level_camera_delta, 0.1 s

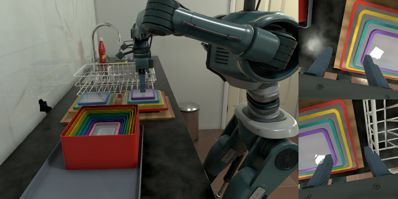R -43 279 1163, 0 100 0, -4 0 100, 61. L -35 279 948, 0 100 0, -4 0 100, 60. Base. Camera 415, -1 33 94, 100 3 0

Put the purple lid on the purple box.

R500527500500500500492 L500527500500500500500 B500500500
